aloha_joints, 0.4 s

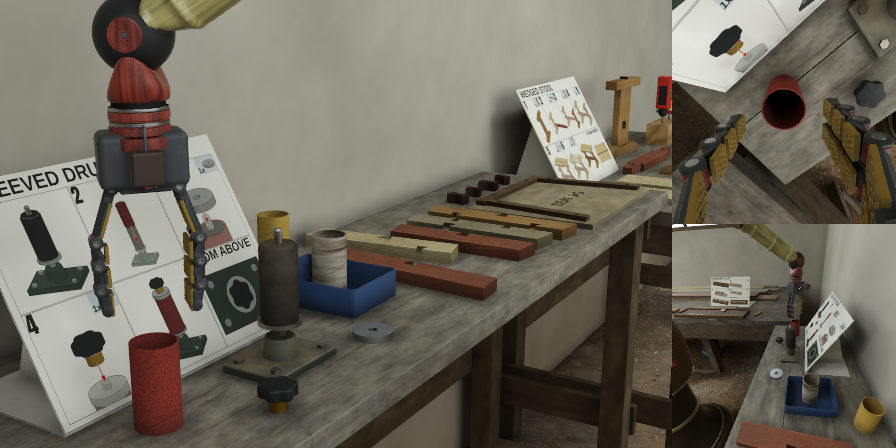R joints -40 53 18 52 0 56 -110, 628 502 153, 0 0 -100, -50 -86 0, 78. Torso joints 311. Camera -155 1088 475, 64 -73 -25, -75 -66 -1
[-0.696, 0.932, 0.309, 0.909, 0.006, 0.986, -1.920, 0.59, 0.311]

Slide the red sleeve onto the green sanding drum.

[-0.696, 0.939, 0.311, 0.907, 0.006, 0.979, -1.919, 0.59, 0.311]
